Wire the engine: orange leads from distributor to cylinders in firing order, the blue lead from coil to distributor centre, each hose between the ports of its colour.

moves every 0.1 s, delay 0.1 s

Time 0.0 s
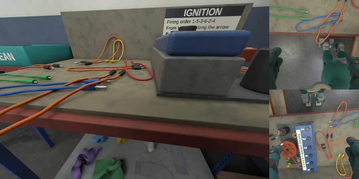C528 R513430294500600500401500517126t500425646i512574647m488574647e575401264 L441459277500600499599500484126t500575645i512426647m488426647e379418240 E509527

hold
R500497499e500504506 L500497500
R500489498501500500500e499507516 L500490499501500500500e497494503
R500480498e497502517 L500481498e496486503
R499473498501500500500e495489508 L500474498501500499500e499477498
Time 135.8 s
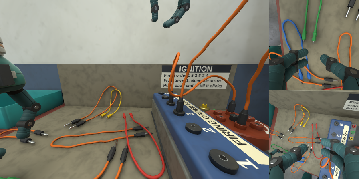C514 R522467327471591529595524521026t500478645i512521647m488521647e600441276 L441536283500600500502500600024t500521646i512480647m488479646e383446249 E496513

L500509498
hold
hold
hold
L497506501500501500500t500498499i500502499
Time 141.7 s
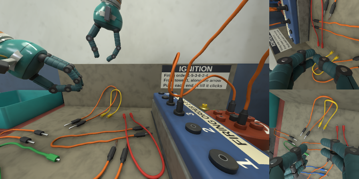C514 R472491338472595516595524521026t500478645i512521647m488521647e551451290 L455516315567562541433574497000t500506645i512494647m488494647e372453237 E496513

L500500499501502502500t500494497i500504498m500505498
L500501498503505506500t500506500i500495500m500495500
L499502496507510512500t500516501i500486501m500486501
L499503493510515517500t500517501i500485501m500485501
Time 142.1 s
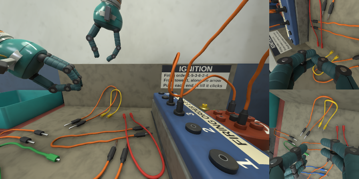C514 R472491338472595516595524521026t500478645i512521647m488521647e551451290 L455516315566564540430572501000t500504644i512495645m488495646e373453237 E496513

L499504491511520522500
L499505489512525525500
L499506489512528526500m500497500
L499506489510529525500
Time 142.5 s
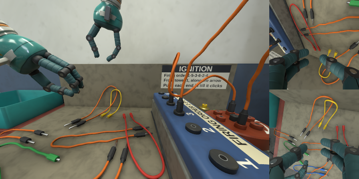C514 R472491338472595516595524521026t500478645i512521647m488521647e551451290 L454518311555577533417545533022t500520645i512481646m488481647e375449239 E496513

L499505489508530524500
L499505490507532523500
L499506490505533522500e514491516
L499507489504534521500e516491517
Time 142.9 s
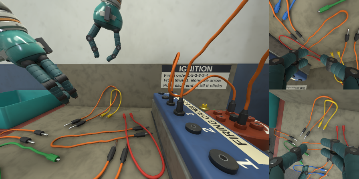C514 R472491338472595516595524521026t500478645i512521647m488521647e551451290 L453520306537590522431510572024t500521645i512480647m488480647e379446245 E496513

L499508489502534520500e515494517
L499510488500535519500e517497519
L499513488498535517500e518499520
L498517487496535516500e518500520
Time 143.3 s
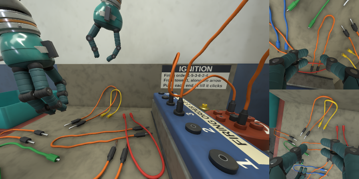C514 R472491338472595516595524521026t500478645i512521647m488521647e551451290 L452524301517598511476494597024t500521645i512480647m488480647e386444252 E496513

L498525487496528513500
L499531489497519508500
L499531491498510503500
L499523494
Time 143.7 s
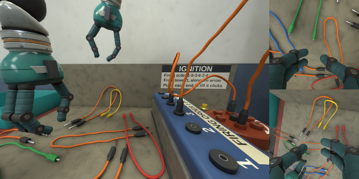C514 R472491338472595516595524521026t500478645i512521647m488521647e551451290 L451534295501600501518499598024t500521645i512480647m488480647e392446260 E496513

L500513497500500500500
hold
hold
hold
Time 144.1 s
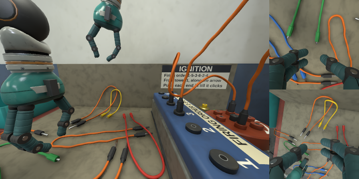C514 R472491338472595516595524521026t500478645i512521647m488521647e551451290 L451541294500600500521500598024t500521645i512480647m488480647e393449262 E496513

L496506502500499500500t500499500i500501500m500502500
L491513505t500498499i500502499m500503499
L487522507500498500500t500495499i500505499m500505499
L485528509t500499500i500501500m500502500
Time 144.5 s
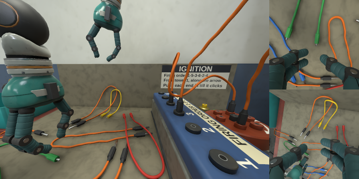C514 R472491338472595516595524521026t500478645i512521647m488521647e551451290 L449543295500600500520500598022t500520645i512481646m488481647e392450262 E496513

L489529506500499500500t500496499i500503499m500504499e500513505
L495525503t500502501i500498501m500498501
L499520501
L500515500i500498501
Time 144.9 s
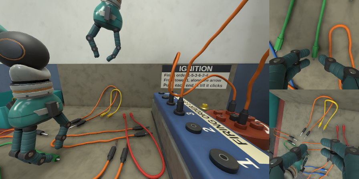C514 R472491338472595516595524521026t500478645i512521647m488521647e551451290 L445555297500600500518500598016t500517644i512483646m488484646e392456264 E496513

L500509500
L500503500m500499500
hold
hold
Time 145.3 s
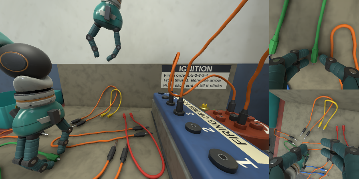C514 R472491338472595516595524521026t500478645i512521647m488521647e551451291 L444559297499600500518500598020t500519645i512482646m488482647e393458265 E496513

Lt500496500i500503500m500504500
L500503500i500504500
Lt500495500m500505500
Lt500495500i500504500m500505500
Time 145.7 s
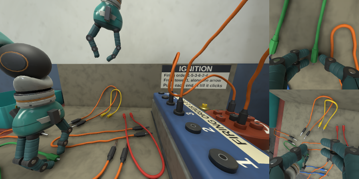C514 R472491338472595516595524521026t500478645i512521647m488521647e551451291 L444559297499600500519500598017t500517645i512483646m488484646e393458265 E496513

Lt500495500i500504500m500505500
Lt500495500i500504500m500505500
Lt500499500i500504500m500499500
Lt500498499i500501500m500501499
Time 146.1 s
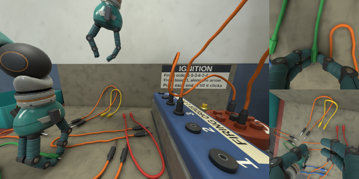C514 R472491338472595516595524521026t500478645i512521647m488521647e551451291 L445558298500600501519499598010t500515646i512487646m488487647e393458265 E496513

Lt500494498i500503499m500504499
Lt500490496i500505498m500508497
Lt500488495i500507497m500509497
hold
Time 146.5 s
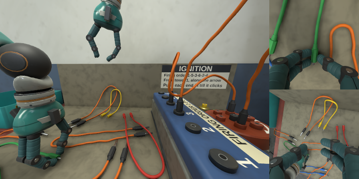C514 R472491338472595516595524521026t500478645i512521647m488521647e551451291 L445558298500600501518499598009t500514646i512488646m488487647e392458265 E496513

hold
L499503499
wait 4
R500500497500505500500 L499500499
R501500493499511499500 L499495499
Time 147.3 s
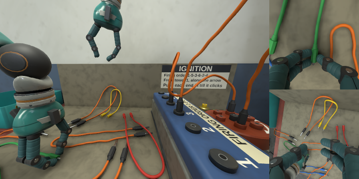C514 R472491338472595516595524520026t500478645i512521647m488521647e551451291 L445559298500600501519499598008t500513645i512488646m488488646e392458265 E496513

R503500488499519499500 L499484499
R504500483500525499500 L500472500
R505500481501528500500 L501460502
R505501483500527500500 L503452504500499500500e498475488
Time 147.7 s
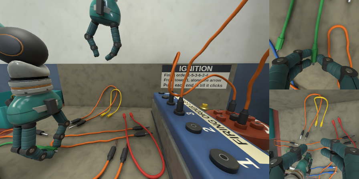C514 R474491332479595524597523491026t500478645i512521647m488521647e553447290 L444550297500600500518500598008t500513645i512488646m488488646e391455263 E496513

R503501488500521500500 L505447508499494497500e498474487
R502501492500514500500 L507447511498488494500
R501502496 L508460513497479488500
L509471514495471483500t500492497i500506498
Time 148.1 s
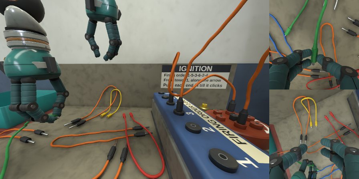C514 R475491327486595529591524465026t500478645i512521647m488521647e554444289 L447528301507600500506500600008t500513645i512488646m488488646e390445258 E496513

R500500500500500500500 L508482513492467481500t500491496
L507487513490467481500t500490496i500507497m500509497
L507491513488467481500t500493497i500504498m500506498
L508492512485468481500
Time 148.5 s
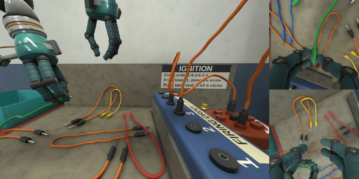C514 R475491327486595529591524465026t500478645i512521647m488521647e554443288 L452519307539592499456520587008t500513645i512488646m488488646e384448252 E496513

L508494512483470481500e495509498
L507495512481472482500i500504499
L507496511479473482500
L508498511477474481500
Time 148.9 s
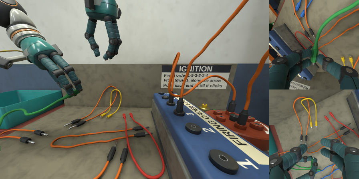C514 R475491327486595529591524465026t500478645i512521647m488521647e554443288 L455517312560580497436550558008t500513645i512488646m488487647e383451252 E496513

L508497511475476481500
L508497511474477482500
L508498511472479482500
L508498511471482482500
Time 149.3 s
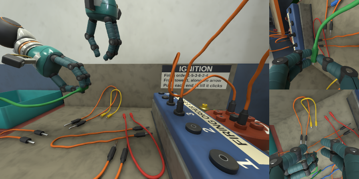C514 R475491327486595529591524465026t500478645i512521647m488521647e554443288 L459515317581559497442581510008t500513645i512488646m488487647e382458254 E496513

L508498511469484482500
L509497511468486482500
L509498511467488482500
L508498511468491482500
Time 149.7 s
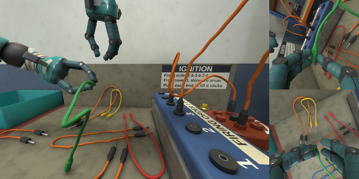C514 R475491327486595529591524465026t500478645i512521647m488521647e554443288 L463513321595532496469586459008t500513645i512488646m488487647e383467258 E496513

L507498509471494484500
L507498508475496487500e510514510
L505499505482497491500t500492497i500505498m500508497
L503499503489499494500t500491497i500506498m500509497
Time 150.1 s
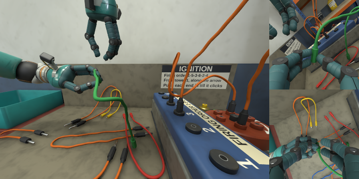C514 R475491327486595529591524465026t500478645i512521647m488521647e554443288 L466512325600509496491567426008t500513645i512488646m488487647e387475263 E496513

L501500502495499497500t500490496i500507497m500510496
L501500501
L500500500500500500500
hold
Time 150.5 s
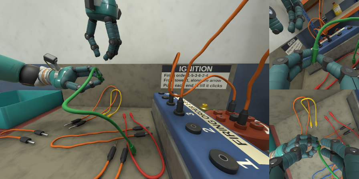C514 R475491327486595529591524465026t500478645i512521647m488521647e554443288 L467512326600505497495562422008t500513645i512488646m488487647e388477264 E496513

Lt500494498i500504499m500507498
hold
hold
Li500504498
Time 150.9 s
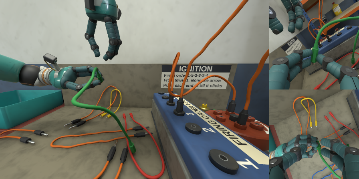C514 R475491327486595529591524465026t500478645i512521647m488521647e554443288 L467512326600505497494562422008t500513645i512489646m488487647e388477264 E496513

Lm500504499
Lt500497499i500502499m500502499
Lt500500502i500500502m500500502
Lt500500502i500500502m500501501
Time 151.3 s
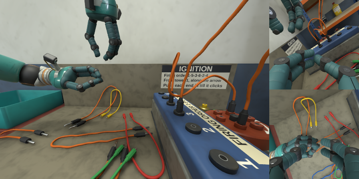C514 R475491327486595529591524465026t500478645i512521647m488521647e554443288 L467512326600505497494562422000t500507643i512493644m488494645e388477264 E496513

Lt500500502i500501502m500501502
Lt500498501i500503501m500502501
R501500500 L501501499t500500501i500501500m500499500
R507497501 L503501498503500503500t500504500i500497500m500496500
R515494503 L505502496508501508500t500510500i500491500m500490500
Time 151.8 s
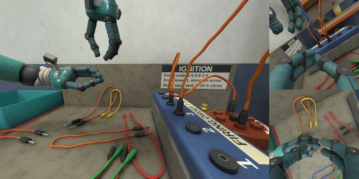C514 R475491327486595529591524465026t500478645i512521647m488521647e554443288 L467512326600505497494562422000t500506646i512494647m488494647e388477264 E496513

R525489504 L509502494514502514500t500514500i500487500m500487500
R535486505 L512503491519503519500i500489500m500489500
R544482507 L516504488523505523500
R551479508 L518505487525508526500
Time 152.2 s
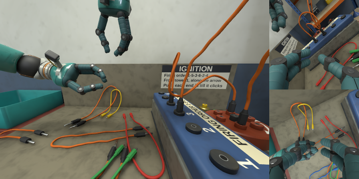C514 R486487329486595529591524465026t500478645i512521647m488521647e564442288 L470513323597525497480573435018t500518646i512483647m488483647e387470262 E496513

R554477509 L519505487526511528500
R554477509 L519506487525514529500
R554478509 L520507486522516529500
R552479509 L520507486520518529500
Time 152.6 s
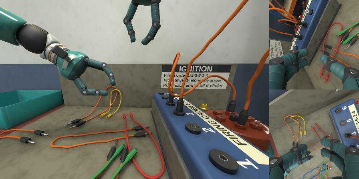C514 R508477332486595529591524465026t500478645i512521647m488521647e581440284 L478517318579562499441575469023t500521646i512480647m488480647e392453263 E496513

R546481508 L520507486519520529500
R538484506e521496488 L520509486517521530500
R526489504e514495490 L520510486514523530500
R517493503 L521512485511524530500
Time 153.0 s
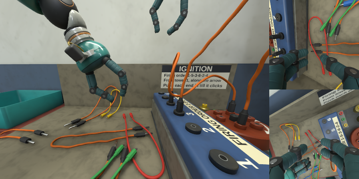C514 R528469336486595529590524465026t500478645i512521647m488521647e594439278 L486521312545589503411545509024t500521646i512480647m488480647e412433267 E496513

R508496502 L522515485508524530500
L523519484506523529500
L521525485503518523500
L519529486501512515500
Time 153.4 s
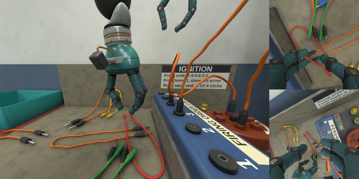C514 R533468336486595529591524465026t500478645i512521647m488521647e596438277 L495527306504600506410501544024t500521646i512480647m488480647e445424269 E496513

L514526489500506507500
L508518493
L503509497
L501503499
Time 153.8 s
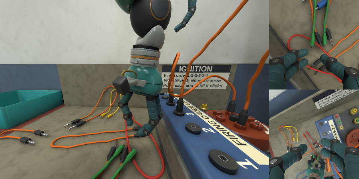C514 R532467336486595529591524465026t500478645i512521647m488521647e596438277 L501537302490599507417488554024t500521646i512480647m488480647e461429270 E496513

hold
hold
L498506498498499498500t500497499i500502500m500502500
L496514497497498496500t500493498i500504499m500505499
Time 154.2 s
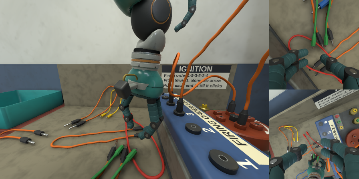C514 R532467336486595529591524465026t500478645i512521647m488521647e596438277 L501538302491599507417488554024t500521646i512480647m488480647e461429270 E496513

L494523496496498494500t500497499i500502499m500502499
L493527495495498493500t500501500i500501500m500501500
L495527496496498495500t500503501m500499501
L498524498t500502501i500499501m500499501
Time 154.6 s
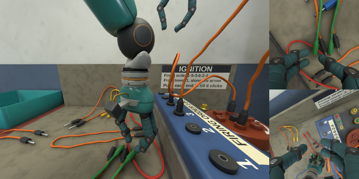C514 R532467336486595529591524465026t500478645i512521647m488521647e596438277 L499549300499600500414499552018t500518645i512483646m488483646e456435274 E496513

L500519499500500499500
L501515499
L501508500
L499504500
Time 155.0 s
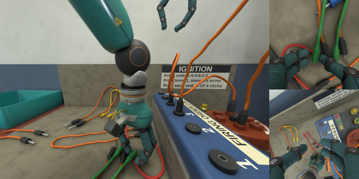C514 R532467336486595529591524465026t500478645i512521647m488521647e596438277 L499556299500600500414500552018t500517645i512482647m488482647e457440277 E496513

hold
Lt500503501
Lt500504502
R500500500 L502501498t500505502
L504501496
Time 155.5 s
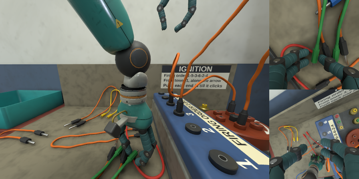C514 R532468336486595529591524465026t500478645i512521647m488521647e596438277 L499556299500600500414500551017t500517645i512482647m488482647e457441277 E496513

L505502496t500505501
L505503497
hold
hold
